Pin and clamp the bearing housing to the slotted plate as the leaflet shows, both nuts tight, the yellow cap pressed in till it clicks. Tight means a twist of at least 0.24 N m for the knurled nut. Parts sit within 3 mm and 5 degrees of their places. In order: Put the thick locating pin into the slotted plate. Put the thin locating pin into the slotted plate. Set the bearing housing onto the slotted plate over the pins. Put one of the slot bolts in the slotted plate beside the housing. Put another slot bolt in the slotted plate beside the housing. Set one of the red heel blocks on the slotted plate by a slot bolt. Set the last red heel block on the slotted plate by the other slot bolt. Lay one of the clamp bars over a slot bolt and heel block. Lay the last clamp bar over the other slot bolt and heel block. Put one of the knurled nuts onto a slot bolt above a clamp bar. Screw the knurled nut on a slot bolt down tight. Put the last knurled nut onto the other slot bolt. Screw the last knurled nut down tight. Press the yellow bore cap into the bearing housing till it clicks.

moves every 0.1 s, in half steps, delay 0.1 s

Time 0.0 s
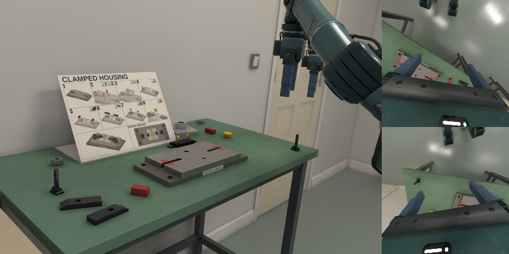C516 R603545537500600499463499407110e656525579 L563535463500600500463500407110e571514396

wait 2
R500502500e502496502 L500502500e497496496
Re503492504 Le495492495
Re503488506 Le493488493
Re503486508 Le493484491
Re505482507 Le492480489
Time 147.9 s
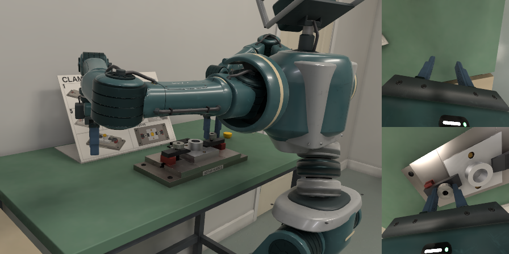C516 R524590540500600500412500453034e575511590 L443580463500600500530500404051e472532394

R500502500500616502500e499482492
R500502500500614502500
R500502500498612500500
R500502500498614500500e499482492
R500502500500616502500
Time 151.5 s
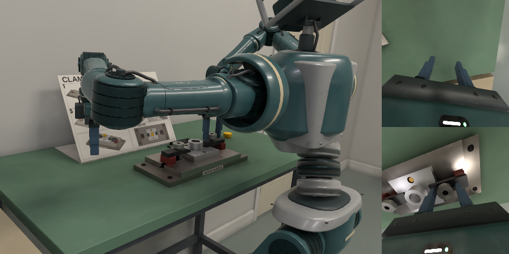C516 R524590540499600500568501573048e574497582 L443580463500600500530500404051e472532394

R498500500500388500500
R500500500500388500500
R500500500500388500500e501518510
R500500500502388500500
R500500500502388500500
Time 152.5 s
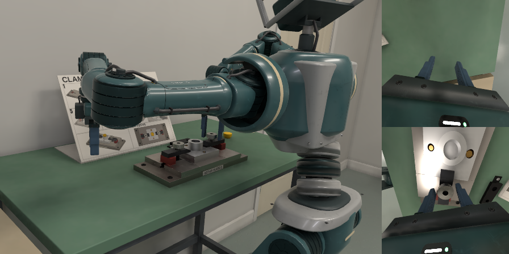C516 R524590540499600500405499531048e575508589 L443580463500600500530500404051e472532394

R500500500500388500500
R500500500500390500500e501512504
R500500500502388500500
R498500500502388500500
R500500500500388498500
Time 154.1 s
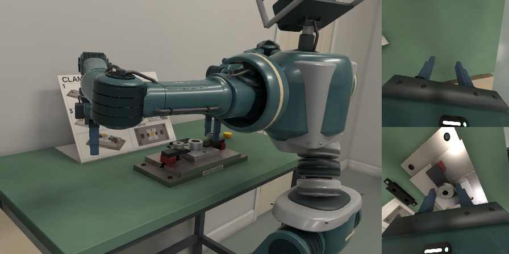C516 R524590540499600500543501410048e575517592 L443580463500600500530500404051e472532394

hold
hold
hold
R500500500500508500500e500494498
R500500500500546500500e499488496
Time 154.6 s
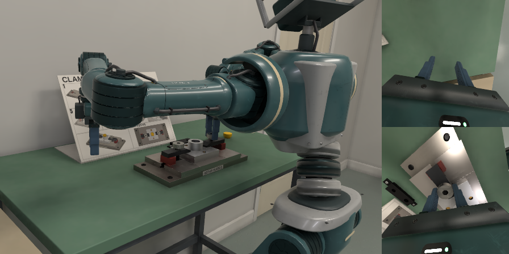C516 R524590540500600499543499410035e576517592 L443580463500600500530500404051e472532394

R500500500500586500500
R500500500500608500500
R500500500500612500500e497486494
R500500500500610500500
R500500500500610500500
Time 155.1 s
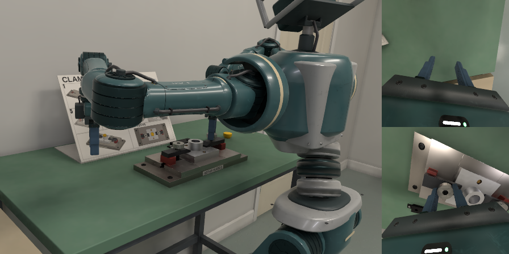C516 R524590540500600499473499404035e575514591 L443580463500600500530500404051e472532394

R500500500500612500500e499484494
R500500500500612500500
R500500500500610500500
R500500500500610500500e499486494
R500500498500612500500
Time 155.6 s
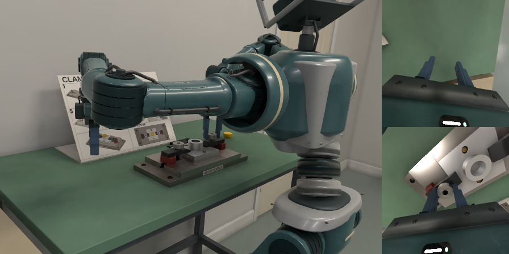C516 R524590540500600500404500471035e575510590 L443580463500600500530500404051e472532394

R500500498500612500500e499480492
R500500500500612500500
R500500500500612500500
R500500500500612500500e499478490
R502500500500612500500
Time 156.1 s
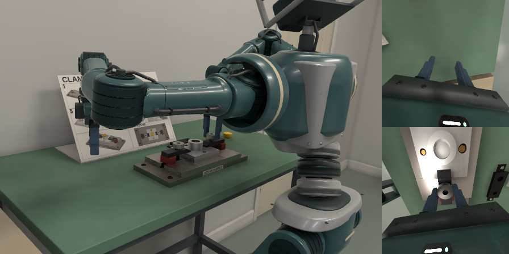C516 R524590540500600500425500566035e575506588 L443580463500600500530500404051e472532394

R502500500500610500500
R500500500500610500500
R500500498500610498500e495474482
R500500498500610498500
R500500500500610500500
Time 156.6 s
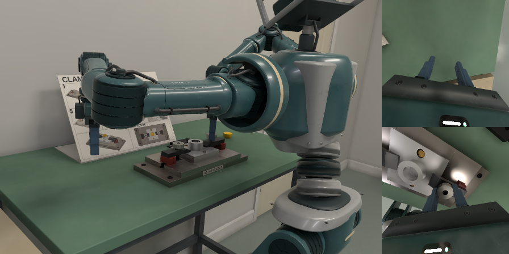C516 R524590540500600500516501599035e574500584 L443580463500600500530500404051e472532394

R500500500500612500500
R500500500500612500500
R500500500502612500500e494468473
R502500500502612500500
R502500500502610498500
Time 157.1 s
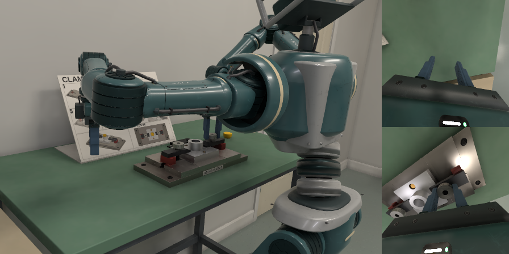C516 R524590540499600499592501539035e573493579 L443580463500600500530500404051e472532394

R502500500500612498500
R502500500500604498500
R502498500500566498500
hold
hold
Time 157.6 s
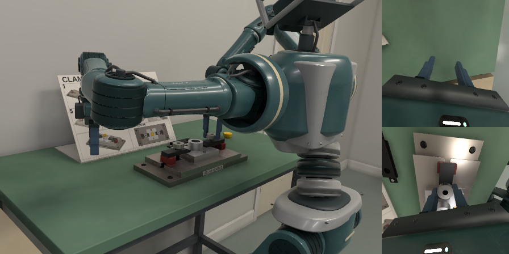C516 R523590540499600500589500454035e572486572 L443580463500600500530500404051e472532394

R502500500500500500500
hold
hold
R500500498500500498514
R500500498500500498513
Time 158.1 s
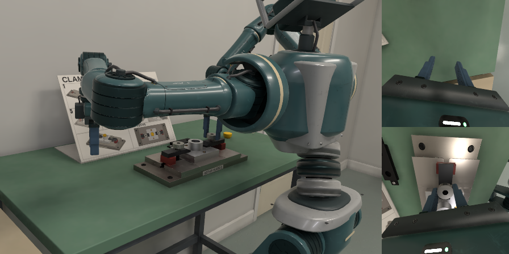C516 R524590540499600500588501452035e572486572 L443580463500600500530500404051e472532394

hold
hold
R500500502500492500500
R500498500500456500500
R500500500500414500500
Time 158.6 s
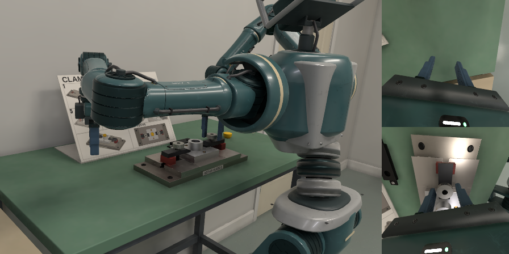C516 R524590540500600500589500454048e572486572 L443580463500600500530500404051e472532394

R500500500498394500500
R500500502498390500500
R500500500500388502500e505526523
R500500500500388502500
R500500500500390500500
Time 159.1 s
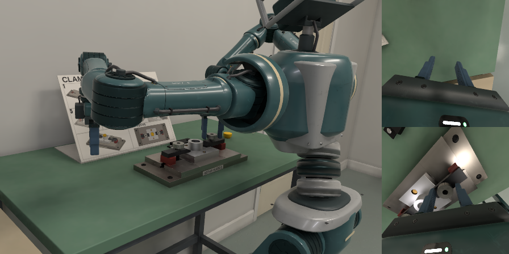C516 R524590540500600500592500540048e573494580 L443580463500600500530500404051e472532394

R498500500500390500500
R498500500500388500500e502522516
R500500500500390500500
R500500500498390500500
R500500500498388500500
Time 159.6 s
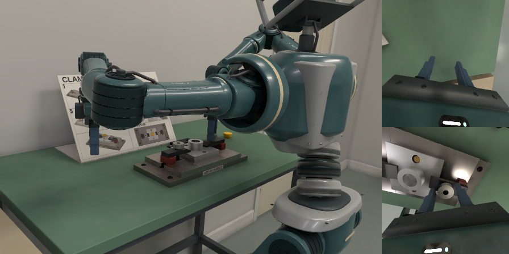C516 R524590540500600500515500599048e574500584 L443580463500600500530500404051e472532394

R500500500500388500500e501518510
R500500500500390500500
R500500500500388500500
R500500500500390500500e501516510
R500500500500390500500
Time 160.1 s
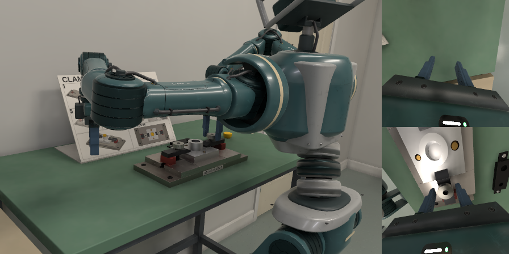C516 R524590540500600500424500565048e575506588 L443580463500600500530500404051e472532394

R500500500500390500500
R500500500500390500500e503516508
R500500500500390500500
R500500500500390500500
R500500500500388500500e501512504
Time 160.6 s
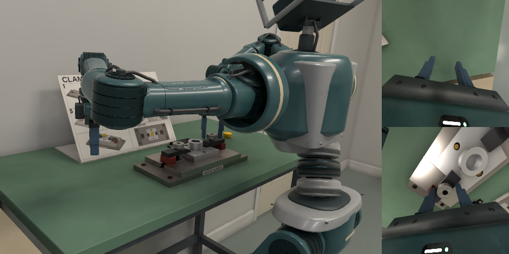C516 R524590540500600500404500472048e575510590 L443580463500600500530500404051e472532394

R500500500500388500500
R500500500500388500500
R500500500500388498500e501510504
R500500500500388500500
R500500500500388500500
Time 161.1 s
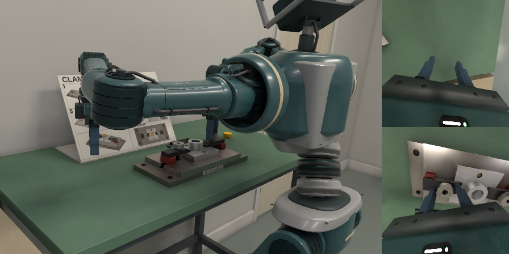C516 R524590540500600500473499404048e575514591 L443580463500600500530500404051e472532394

R500500500500398500500
R498500500500436500500
R500500500500474500500
R500500500
hold
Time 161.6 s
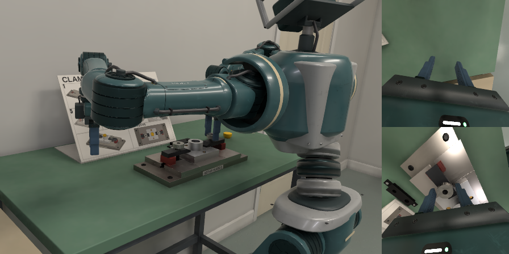C516 R524590540500600499542499409048e576517592 L443580463500600500530500404051e472532394

hold
R500502500
R500504502502500500474
hold
hold
hold
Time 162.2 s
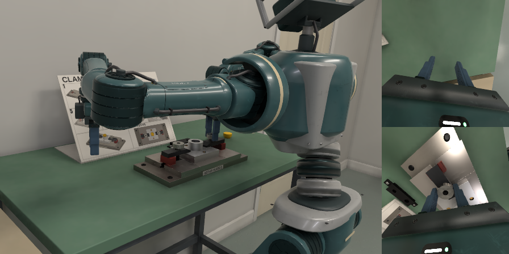C516 R524591540500600500542500409036e575517592 L443580463500600500530500404051e472532394

hold
hold
R500500500500508500500
R500500500500546500500e500488498
R500500500500586500500
R500500500500606500500
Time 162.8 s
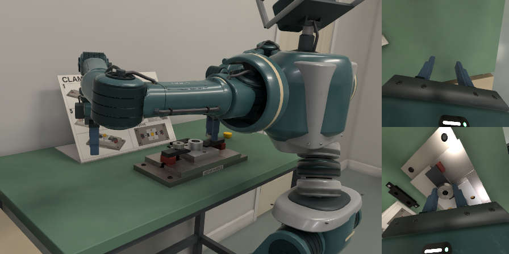C516 R524591540500600500530500405035e575516592 L443580463500600500530500404051e472532394

R500500500500610502500
R500500498500612502500e502488498
R500500498500612502500
R500500500498612500500e499482492
R500500500498612502500
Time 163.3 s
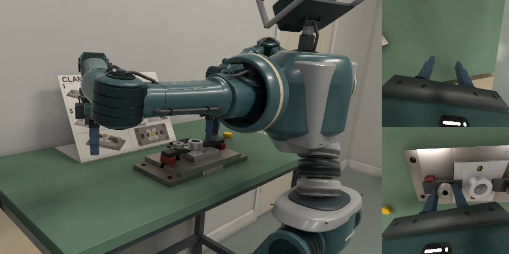C516 R524591540500600501437500423035e575513591 L443580463500600500530500404051e472532394

R500500500500612502500
R500500498500612502500
R498500500500612500500
R498500500500612500500e499482494
R500500500500612502500
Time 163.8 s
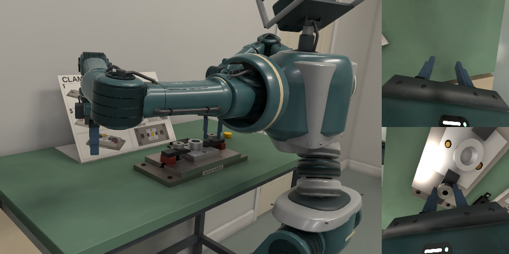C516 R524591540500600500401500512035e575510589 L443580463500600500530500404051e472532394

R500500500500612502500
R500500500500610502500e499480490
R500500500500610500500
R500500500502610500500
R500500500502612500500e496476486
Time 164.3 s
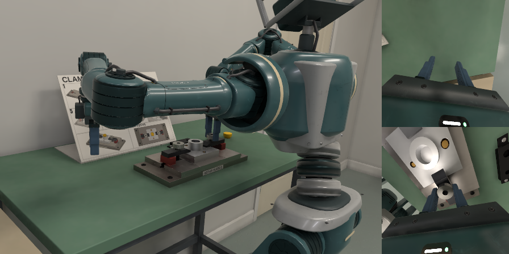C516 R524591540500600499457500590035e574505587 L443580463500600500530500404051e472532394

R500500500500612500500
R500500500500612500500
R500500500502612500500
R500500500502612500500e495472480
R500500500500610500500
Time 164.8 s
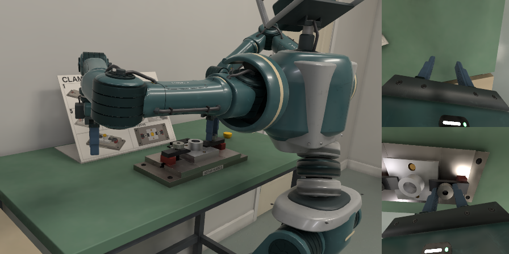C516 R524591540499600500554501584035e574500584 L443580463500600500530500404051e472532394

R502500500500610500500
R502500500500612500500e494470475
R502500500500612498500
R502498500500612498500
R502498500500604498500
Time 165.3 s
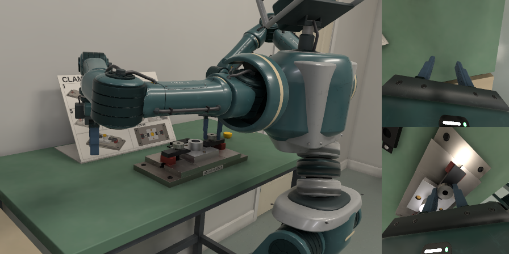C516 R523591540499600500600501499035e573492578 L443580463500600500530500404051e472532394

R502500500500564498500
R502500500500526498500
hold
hold
R502498500500500500514
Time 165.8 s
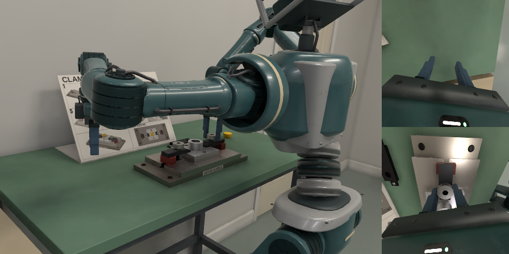C516 R524591540499600500587501451035e572489575 L443580463500600500530500404051e472532394

R502498498500500500513
hold
R498500500
R498502500500492498500
R500500500500456500500
